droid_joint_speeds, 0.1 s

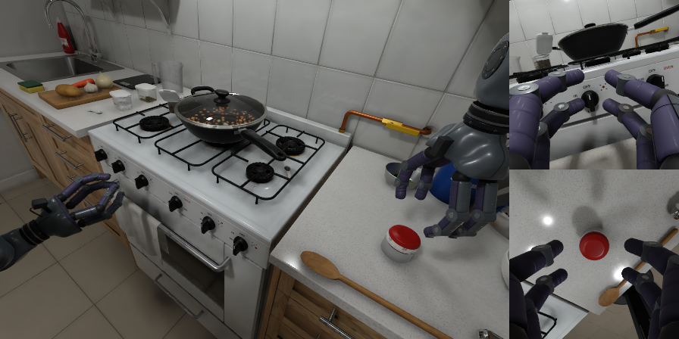R joints 107 55 -110 66 -79 89 -27, 702 -392 1043, 0 0 -100, -80 -60 0, 79, tips 22 -49 176, 22 49 176, -22 49 176, -22 -49 176. L joints 47 82 -124 126 87 86 36, 446 323 877, 96 -16 22, -11 -96 -24, 25, tips 22 22 176, 22 -22 176, -22 -22 176, -22 22 176. Torso joints 646. Camera 224 -290 1352, 69 43 -58, 57 -82 8

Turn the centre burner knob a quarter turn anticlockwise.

[-0.08, -0.06, 0.02, -0.14, 0.01, -0.01, -0.43, 0.47, 0.000, 0.000, 0.000, 0.000, 0.000, 0.000, 0.000, 0.000, 0.000, 0.000, 0.000, 0.000, -0.04, -0.15, 0.15, 0.16, 0.89, -0.06, 0.23, 0.83, 0.000, 0.000, 0.000, 0.000, 0.000, 0.000, 0.000, 0.000, 0.000, 0.000, 0.000, 0.000, 0.000]
